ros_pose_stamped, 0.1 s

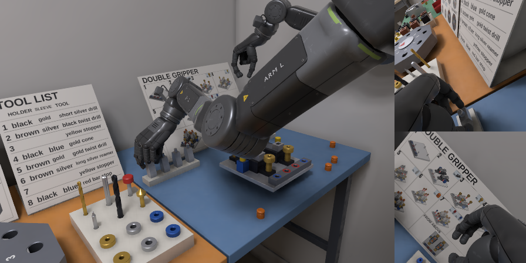R 654 -16 252, 0 0 -100, 90 43 0, 20, tips 15 29 124, 24 64 126, 6 65 125, -10 41 66, -21 39 59. L 559 380 61, 17 4 -99, 21 -98 0, 15, tips 15 -26 125, 15 -68 125, 6 -44 74, -10 -40 66, -21 -39 60. Base. Camera -157 584 425, 84 -42 -36, -46 -89 -4
right_pose: {position: {x: 0.6541, y: -0.0161, z: 0.2523}, orientation: {x: 0.533, y: 0.846, z: 0.000, w: 0.003}}
right_gripper: {position: 0.0205}
right_thumb: {thumb_x: 0.0147, thumb_y: 0.0289, thumb_z: 0.1239}
right_index: {index_x: 0.0237, index_y: 0.0641, index_z: 0.1256}
right_middle: {middle_x: 0.0062, middle_y: 0.0647, middle_z: 0.1250}
right_ring: {ring_x: -0.0095, ring_y: 0.0405, ring_z: 0.0659}
right_little: {little_x: -0.0214, little_y: 0.0392, little_z: 0.0595}
left_pose: {position: {x: 0.5587, y: 0.3801, z: 0.0612}, orientation: {x: -0.990, y: -0.107, z: -0.086, w: 0.009}}
left_gripper: {position: 0.0153}
left_thumb: {thumb_x: 0.0153, thumb_y: -0.0256, thumb_z: 0.1248}
left_index: {index_x: 0.0154, index_y: -0.0680, index_z: 0.1255}
left_middle: {middle_x: 0.0063, middle_y: -0.0438, middle_z: 0.0742}
left_ring: {ring_x: -0.0098, ring_y: -0.0400, ring_z: 0.0662}
left_little: {little_x: -0.0212, little_y: -0.0394, little_z: 0.0596}
base: {forward: 0.0000, left: 0.0000, turn_left: 0.000}

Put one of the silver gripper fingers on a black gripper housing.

right_pose: {position: {x: 0.6540, y: -0.0160, z: 0.2523}, orientation: {x: 0.533, y: 0.846, z: 0.000, w: 0.003}}
right_gripper: {position: 0.0206}
right_thumb: {thumb_x: 0.0146, thumb_y: 0.0290, thumb_z: 0.1236}
right_middle: {middle_x: 0.0062, middle_y: 0.0641, middle_z: 0.1250}
right_ring: {ring_x: -0.0096, ring_y: 0.0406, ring_z: 0.0652}
right_little: {little_x: -0.0212, little_y: 0.0392, little_z: 0.0595}
left_pose: {position: {x: 0.5590, y: 0.3799, z: 0.0615}, orientation: {x: -0.990, y: -0.107, z: -0.086, w: 0.008}}
left_gripper: {position: 0.0086}
left_thumb: {thumb_x: 0.0153, thumb_y: -0.0316, thumb_z: 0.1248}
left_index: {index_x: 0.0154, index_y: -0.0640, index_z: 0.1255}
left_middle: {middle_x: 0.0062, middle_y: -0.0437, middle_z: 0.0745}
left_ring: {ring_x: -0.0101, ring_y: -0.0401, ring_z: 0.0658}
left_little: {little_x: -0.0209, little_y: -0.0394, little_z: 0.0599}
